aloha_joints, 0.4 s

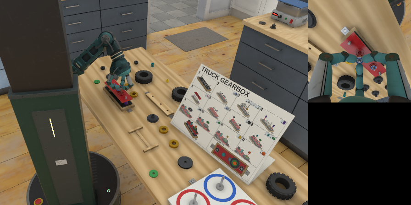R joints 85 -1 132 -33 -102 -141, 49 -298 85, 0 -1 -100, 76 65 -1, 16, tips 0 -16 136, 14 8 136, -14 8 136. Torso joints 677. Base. Camera -987 -190 836, 75 -20 -63, -21 -98 5
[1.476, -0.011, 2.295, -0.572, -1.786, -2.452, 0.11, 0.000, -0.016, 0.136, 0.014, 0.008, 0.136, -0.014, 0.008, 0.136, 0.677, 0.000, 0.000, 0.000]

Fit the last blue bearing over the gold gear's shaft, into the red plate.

[1.477, -0.045, 2.234, -0.561, -1.713, -2.404, 0.01, 0.000, 0.003, 0.120, -0.009, -0.008, 0.113, 0.010, -0.009, 0.111, 0.676, 0.000, 0.000, 0.000]
